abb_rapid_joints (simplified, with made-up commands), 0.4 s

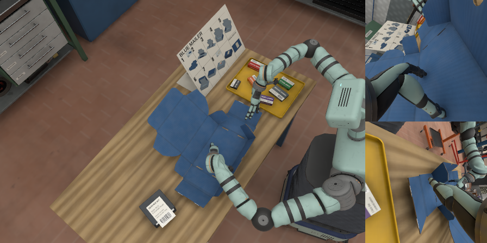R joints 88 70 -56 110 115 -77 -23, 560 -150 67, 39 -16 -91, -9 97 -21, 25, tips 47 87 62, 23 120 82, 4 129 86. L joints 78 55 -45 81 113 -75 -21, 657 164 13, 17 2 -99, -28 96 -3, 81, tips 13 12 102, 17 -84 105, 4 -90 105. Torso joints 106. Base. Camera 462 708 1423, 25 -42 -87, -93 -34 -10
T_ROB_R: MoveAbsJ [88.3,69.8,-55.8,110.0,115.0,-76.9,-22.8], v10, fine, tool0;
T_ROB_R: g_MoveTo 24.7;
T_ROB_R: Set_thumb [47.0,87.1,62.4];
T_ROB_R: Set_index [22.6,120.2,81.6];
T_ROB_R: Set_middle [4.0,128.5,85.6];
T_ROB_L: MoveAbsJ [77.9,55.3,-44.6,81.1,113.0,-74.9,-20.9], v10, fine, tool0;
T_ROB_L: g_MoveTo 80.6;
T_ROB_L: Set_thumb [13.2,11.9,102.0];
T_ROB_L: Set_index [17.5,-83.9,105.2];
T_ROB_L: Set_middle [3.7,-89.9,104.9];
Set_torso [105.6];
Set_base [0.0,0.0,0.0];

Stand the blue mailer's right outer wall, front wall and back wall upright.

T_ROB_R: MoveAbsJ [85.6,78.4,-55.0,111.6,119.8,-75.2,-15.7], v150, fine, tool0;
T_ROB_R: g_MoveTo 24.6;
T_ROB_R: Set_thumb [47.2,87.0,62.4];
T_ROB_R: Set_index [22.6,120.4,81.8];
T_ROB_R: Set_middle [3.8,128.5,86.4];
T_ROB_L: MoveAbsJ [77.3,54.5,-45.4,80.4,112.0,-74.8,-21.6], v30, fine, tool0;
T_ROB_L: g_MoveTo 71.6;
T_ROB_L: Set_thumb [17.2,3.3,104.0];
T_ROB_L: Set_index [21.4,-73.3,107.1];
T_ROB_L: Set_middle [3.8,-89.6,104.9];
Set_torso [104.3];
